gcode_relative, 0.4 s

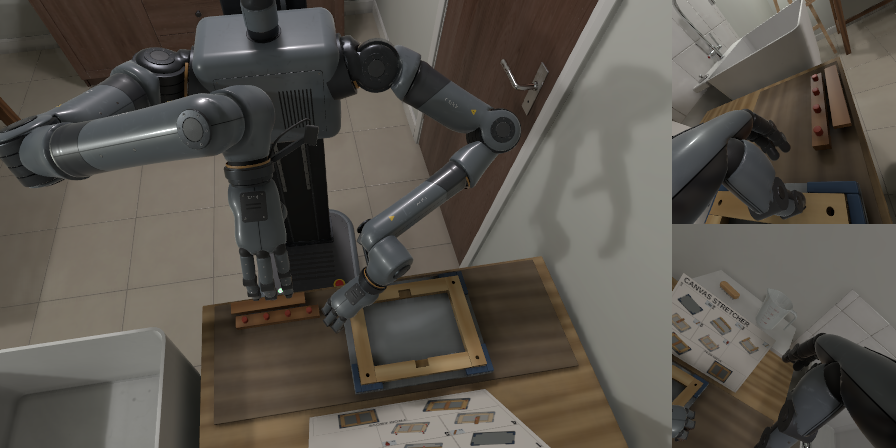R 505 4 490, 0 0 -100, 100 0 0, 96, tips 17 -13 122, 29 106 123, 6 107 125, -18 107 121. L 455 106 89, -7 -4 -100, -50 86 0, 52, tips 17 -13 124, 27 -81 125, 6 -81 125, -16 -81 121. Base. Camera 808 78 1065, -52 3 -85, 10 99 -3

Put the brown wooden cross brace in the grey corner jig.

T2 G91 G1 X-46.6 Y-35.3 Z0.1 A-0.4 B0.2 C28.6 S52.0
